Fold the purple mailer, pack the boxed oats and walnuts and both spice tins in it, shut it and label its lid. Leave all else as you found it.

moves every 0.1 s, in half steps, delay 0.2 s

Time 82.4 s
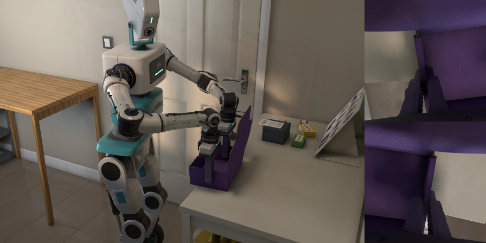C523 R525709587500600500463500407009e455636562 L547711642500600500463500407009e530649715

R519490516500502500500 L519492516
R536490533500504500500 L543490532500504500500e518484524
R550494547500506500500 L561494543500506500500
R556498554500508500500 L569498548500506500500
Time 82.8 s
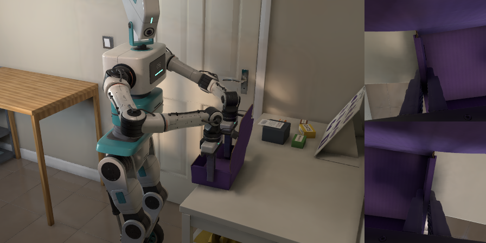C523 R531708592500600500461500408009e460636564 L554710647500600500461500408009e532647718

R556500554500508500500 L571500549500506500500
R556500554501506498500 L569500548501506498500
R555502551501506498500 L567500548501506498500
R548506547501506498500e550498537 L561504541500506500500
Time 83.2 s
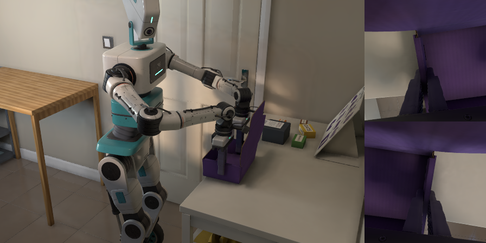C523 R542708603499600500457500410009e474638572 L567710656500600500456500410009e536645724

R539510537500506500500e539500532 L549510534500504500500
R522508521 L527508519
L509502505501500498500
hold
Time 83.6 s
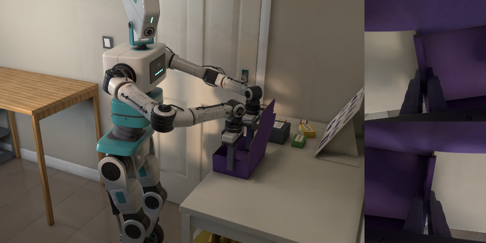C523 R550709611499600500453500412009e483639579 L578711663500600500453500412009e537644727

R498500499500500500500
R500500500
R500500500500500500507 L500502500500500500507
hold
R500502500
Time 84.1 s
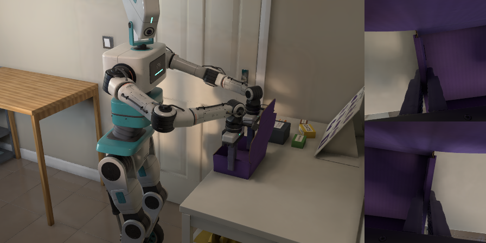C523 R550709611500600500453500412009e482639579 L578711663500600500453500412009e537644727

R500506500 L500508500
R501514498 L500514500
R501520498 L500520500
R501524498 L500524500
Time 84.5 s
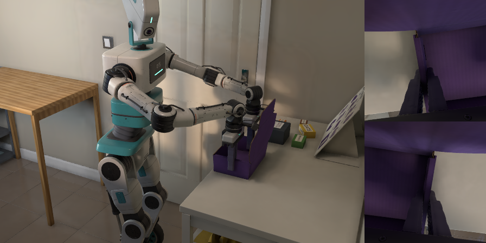C523 R550709611500600500453500412009e483639579 L578711663500600500453500412009e537644726

R500518500 L499518502
R500510500500500500510 L499510502501500503510
R500508500500500500509 L499508502501500503509
hold
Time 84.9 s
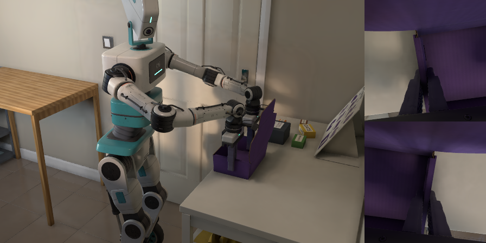C523 R550709611500600500453500412009e482639579 L578713664500600500453500412019e537645727

hold
hold
hold
R500494500 L500494500
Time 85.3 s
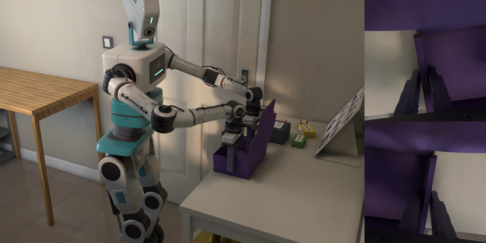C523 R550710611500600500453500412018e482640579 L578712663500600500453500412018e537645727

R500468500 L500464500
R501438498 L500432500
R500424500 L500416500
R497430501 L500422500e511456500
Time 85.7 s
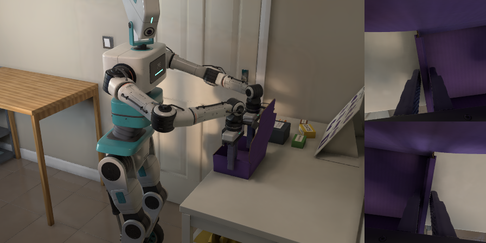C523 R550703611501600500453500412018e482637578 L578705663500600500453500412018e538642727

R500458500 L500452500
R500486500501500503491 L500486500502500501491
R501500503 L497502497
R505502504500500500482 L498502495500500500482
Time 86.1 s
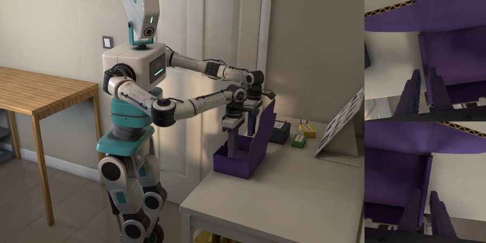C523 R550694611500600500453500412018e483633578 L578694663500600500453500412018e539635727

R504504506 L498502495
R502506505 L498506495
R501520503 L499520497
R500532500 L498532499
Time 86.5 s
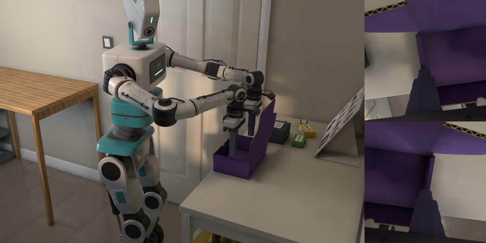C523 R551694612500600500453500412000e484633579 L577694662500600500453500412000e539636726

R500532500 L500530500
R498530499 L500532500
R498538499e498508499 L500540500
R498546499 L500548500
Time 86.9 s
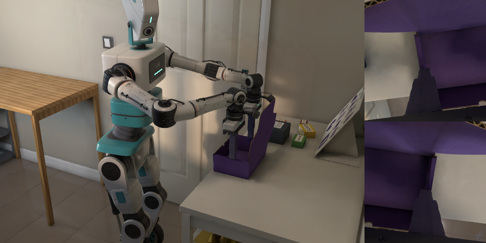C523 R551697612501600500453501412000e484635579 L577697662501600500453500412000e539637726

hold
hold
L502548501
R499546497
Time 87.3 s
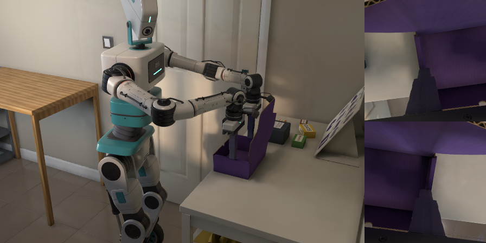C523 R551697612502600500453501412000e484634579 L577697662501600500453500412000e538637725

hold
hold
hold
hold
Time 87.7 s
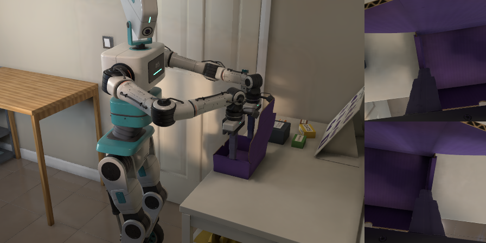C523 R551697612502600500453500412000e484634579 L577697662501600500453500412000e538637725

hold
hold
hold
R499512497 L501512503
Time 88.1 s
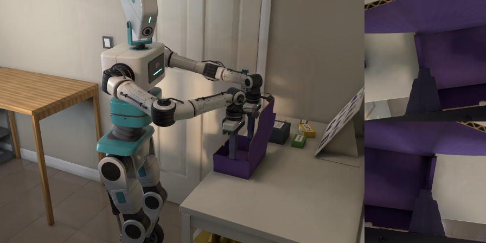C523 R551697612501600500453500412000e484634579 L577697662501600500453500412000e538637725

R497480497501498503532 L501480503501500503536
R493462491501490498500 L502466507
R483456483500476494535 L498464512496502499540
R471462465500456489500 L501482513497504497540
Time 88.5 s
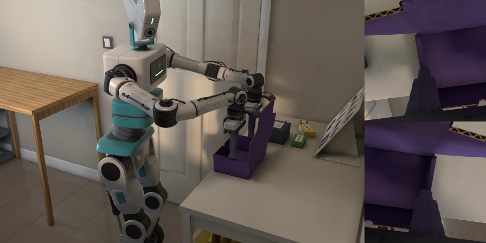C523 R550692611501600500458501409012e483633578 L577692663500600500453500412012e539636727

R464466450501438487500 L505496515499504497540
R457466440501428486500 L504500517499506497540
R454466441501424486500e414484452 L503496527497508497540
R454466441501422486500e413480458 L511490560493516491526
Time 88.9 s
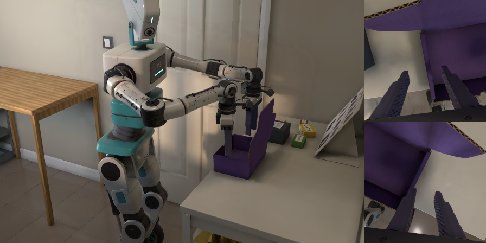C523 R543685601510599503498503400035e469630568 L578691666502600499450500414081e541636732

R454464441501424486500 L517484595489526485500
R454464441500424483500 L519482612488530482500e501510646
R456466447499428485500 L517478612489532483500
R473480466499454491500 L518480610489532483500
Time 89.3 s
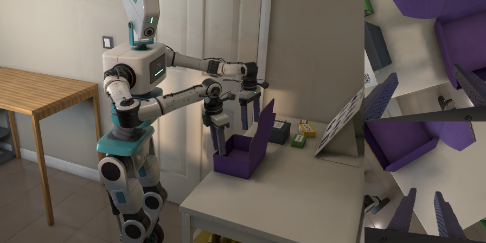C523 R533677588518598512553501415035e450626560 L581687684512599490436500423107e542639757

L519482610489530485500
L519482612489530485500
L516482603489528483500
L510488562494518489500
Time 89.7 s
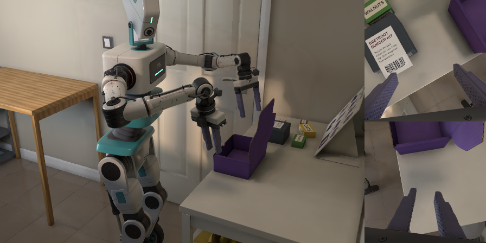C523 R529674584519597516569498428035e445626558 L585683708521595478420504441107e533639786

L503496520
hold
R501502498 L501502498
B501500499
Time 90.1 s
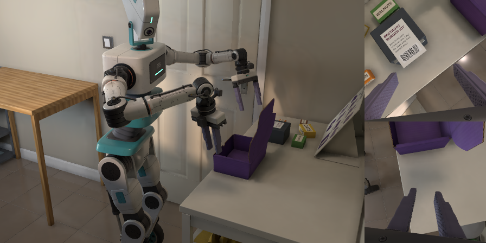C523 R529674584519597516569498428035e445626559 L586681716524593473415506447107e528638794

B502500490
B504500473
R499502497 L500500496 B505500456
R497502497 L500500496 B507500445
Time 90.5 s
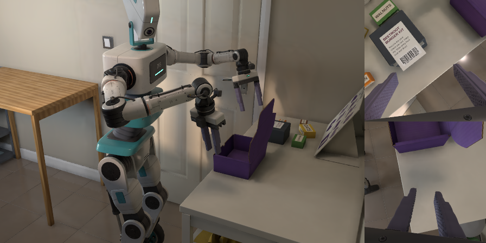C523 R524674579520597514565498424035e441626558 L588681708522593472413506452107e533638790

B508499442
B507499447
B505500460
B503500477
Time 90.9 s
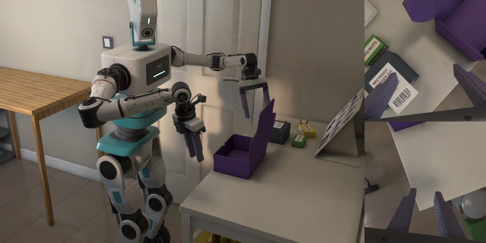C523 R508674566522597511553498415035e420626558 L590681683517593469406506465107e550638771

hold
R504500501 L501502503
hold
hold
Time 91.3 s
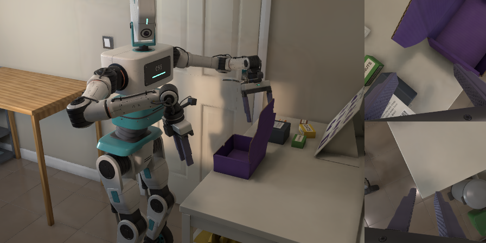C523 R503674563522597511550498413035e415626559 L591681677516593468405506469107e554638767

L500500500
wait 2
L544510526494486498500
L590520550489470496500
L613524552485460494500
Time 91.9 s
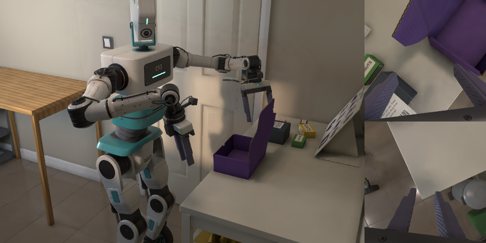C523 R504674563522597510550498413035e416626559 L594682679518593468407506465107e553639768

L615522536486454492500
L618522511484446492500
L615530491481440488500
L607550484482438486500
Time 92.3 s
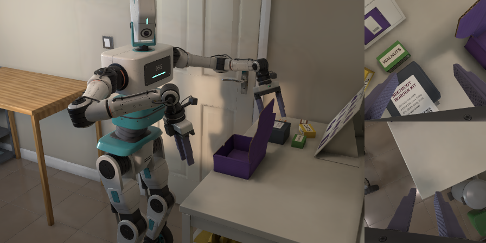C523 R504674563522597510550498413035e415626559 L616686688531589466421505439107e552641769

L589562485484442487500
L550544492490462492500
L517514496
L503500499499498497500
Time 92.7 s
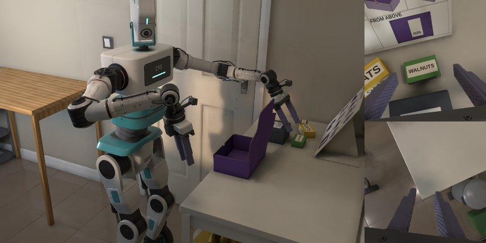C523 R504674563522597510550498413035e415626559 L637697685551582473453500412107e553648760

hold
hold
L512534496e499506491
L524568494e499518476
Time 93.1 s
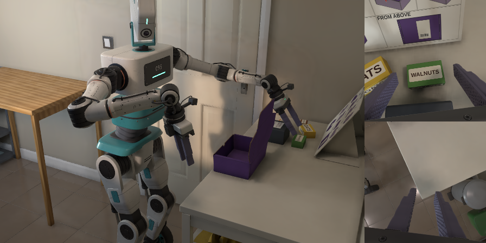C523 R504674563522597510550498413035e415626559 L638698685553581474456500410107e553648759

L524574492e499522470
L518560492500500500496
L508532497
L503510499
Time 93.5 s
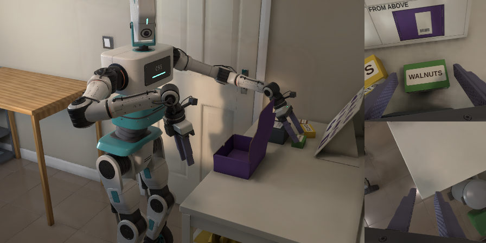C523 R504674563522597510550498413035e416626559 L642710684552581474456500410107e553652753

L500500500
hold
L500500500500500500496
hold
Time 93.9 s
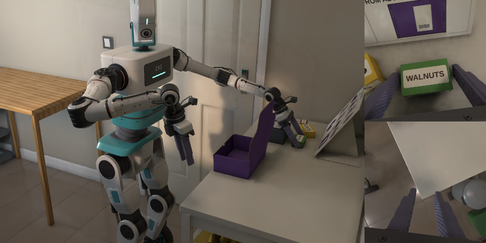C523 R504674563522597510550498413035e416626559 L643713683553581474456500410103e553653753

L500500500500500500496
hold
L500500500500500500496
hold
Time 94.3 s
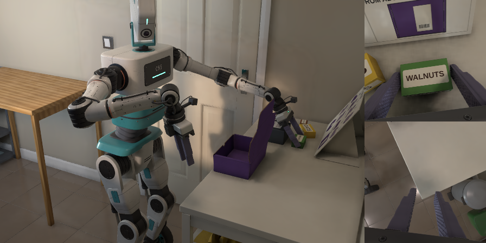C523 R504674563522597510550498413035e416626559 L643713683553581474456500410095e553653753

L500500500500500500496
hold
L500500500500500500496
hold
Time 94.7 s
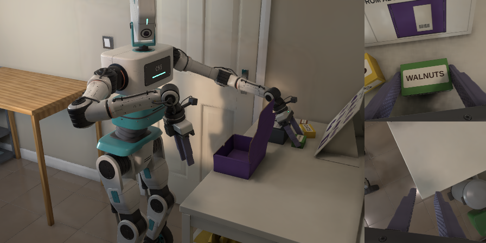C523 R504674563522597510550498413035e416626559 L643713683553581474456500410087e553653753

L500500500500500500496
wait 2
L500494500
L500462500500500500506
L501426498
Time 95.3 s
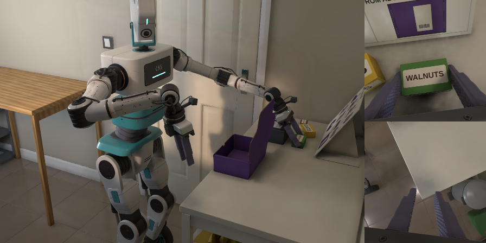C523 R504674563522597510550498413035e416626559 L643713683552581474456500410084e553652753

L495404490501504503500
L488398482501508503500
L462404494501508503500
L430420514502508505500e496466554
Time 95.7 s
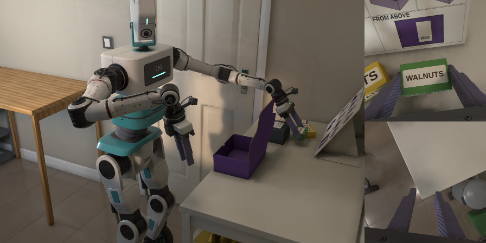C523 R504674563522597510550498413035e416626559 L642697682551581473454500411084e555646754

L407444530503508503500
L394468536501506503500
L387488531500504504500
L384496524
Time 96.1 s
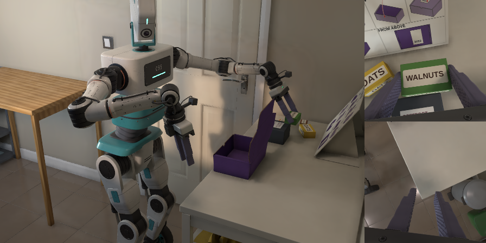C523 R504674563522597511550498413035e416626559 L626681685549582472449501414084e552641769

L385502498
L389508470
L409514437500498500500
L428514410498498499500
